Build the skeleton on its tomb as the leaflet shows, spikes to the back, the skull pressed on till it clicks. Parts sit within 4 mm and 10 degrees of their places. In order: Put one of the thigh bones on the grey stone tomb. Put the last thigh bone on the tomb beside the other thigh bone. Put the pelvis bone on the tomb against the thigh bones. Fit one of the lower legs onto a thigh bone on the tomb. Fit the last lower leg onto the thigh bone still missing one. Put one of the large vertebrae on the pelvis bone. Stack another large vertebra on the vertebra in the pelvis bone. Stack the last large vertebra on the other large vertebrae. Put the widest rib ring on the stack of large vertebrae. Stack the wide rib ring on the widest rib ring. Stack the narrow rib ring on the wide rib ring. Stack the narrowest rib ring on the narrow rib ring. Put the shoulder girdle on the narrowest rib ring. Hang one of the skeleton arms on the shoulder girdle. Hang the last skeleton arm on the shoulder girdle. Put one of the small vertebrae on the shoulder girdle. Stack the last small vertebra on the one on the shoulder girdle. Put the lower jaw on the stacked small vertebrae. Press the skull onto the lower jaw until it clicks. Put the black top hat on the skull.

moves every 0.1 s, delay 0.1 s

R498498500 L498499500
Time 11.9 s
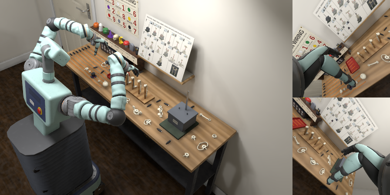C543 R481758565500600500572500570080t513490603i518589604m503590605e467754486 L432760636500600500429500430081t513510603i518411604m503410605e354728663

Rm500499500
Ri498500500m500484499
Ri496500500m500463488
Ri496500500m501453468
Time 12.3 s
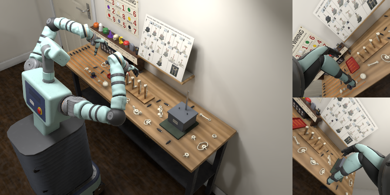C543 R480758565500600500571500570080t513490603i517589604m503580605e467754486 L432761636500600500429500430081t513510603i518411604m503410605e354729663

Ri497500500m502464463
Rm501484473
Rm501496488
Rm500498494
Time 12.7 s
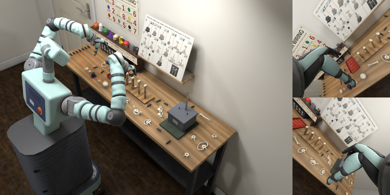C543 R480758565500600500572500570061t513490603i513589604m505537568e467754486 L432761636500600500429500430081t513510603i518411604m503410605e354729663

Rm500500496
Rm500500497 Lm500501500
Li498500500m500516499
Li496500500m500537488
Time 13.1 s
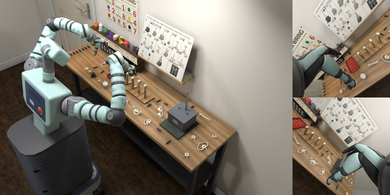C543 R480758565500600500572500570061t513489603i513589604m505537563e467754486 L432761636500600500429500430081t513510603i518411604m503411605e354729663

Li496500500m501547468
Li497500500m502536463
Lm501516473
hold
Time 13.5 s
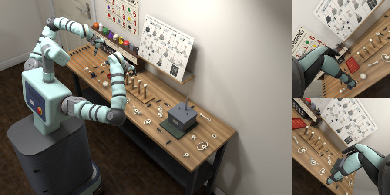C543 R480758565500600500572500570060t513489603i513589604m505537563e467754486 L432761636500600500429500430062t513510603i513411604m505462572e354729663

Lm500501494
Lm500500496
R498495499e499496499 L498494499e497492496
R497486498500500499500e496487497 L497485498e490476489
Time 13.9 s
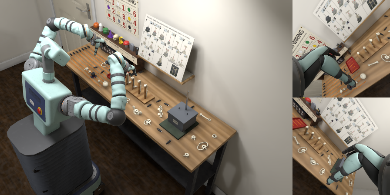C543 R481758565500600500572500570060t513489603i513589604m505537563e467754486 L432760636500600500428500430061t513511603i513411604m505463563e354729663

R496478498501500499500e497480498 L496478498501500499500e488467486
R496477498e498477499 L496477498e490468487
R498481500e498478499 L498481500e494473490
R501489503499500500500e500485501 L501490503499500500500e497483494
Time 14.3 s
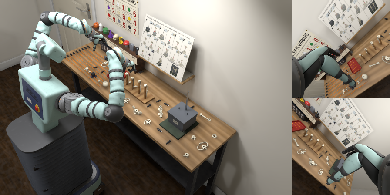C543 R480749564501600501572499570060t513489603i513589604m505537563e465746485 L431751635500600501428501430061t513511603i513411604m505463563e349715657

R502498504 L502499504e500493497
hold
hold
hold
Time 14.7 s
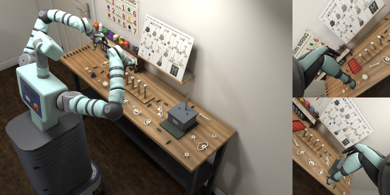C543 R481748565500600500571500570060t513489603i513589604m505537563e465742485 L432751637500600500428500430061t513511603i513411604m505463563e348711655

hold
L500507499499503499500t500496501i500504501
L505519500498506498500t500490501i500509501
L510531501497509498500t500489501i500512501
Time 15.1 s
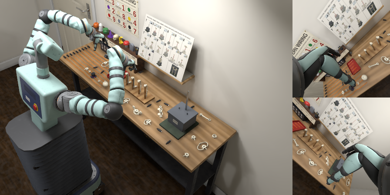C543 R480748564501600500571499570060t513489603i513589604m505537563e465742484 L432753636501600499426500432058t513508604i513414605m505463563e348712656

L513540502496513497500t500487500i500513500
L513544501495515496500t500488500i500513500
L513544500494516496500t500488500i500513500
L512543500494517496500t500487500i500512500
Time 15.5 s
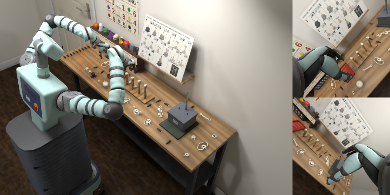C543 R481748565501600500571500570060t513489603i513589604m505537563e465742484 L439772637504600493414500448034t513493605i513430605m505463563e352724665

L512542500494517496500t500496500i500504500
L513541501494516497500t501484497i501515497m500500498
L513540501493516497500t499500500i500503500m501500500
L513540502493517498500t500498500
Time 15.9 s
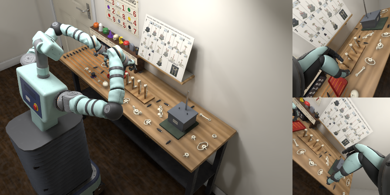C543 R481748565501600500571500570060t513489603i513589604m505537563e465742484 L446793636505598481403500475013t513479604i514445604m505463562e355747674

L513541502493517498500t501491498i501509498m500500499
L513541501493516498500t500499500i499498500m499500500
L514542501494516499500
L515544501494516499500m500500501
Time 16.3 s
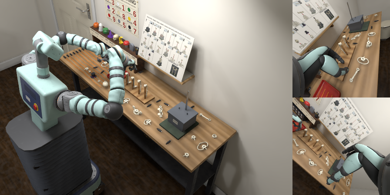C543 R481748565501600500571500570060t513489603i513589604m505537563e465742484 L452810636500596471400499497010t513477603i513445604m505463562e358761676

L515545501493516499500
L514544501494515500500
L514541500495513500500
L511532500496510500500
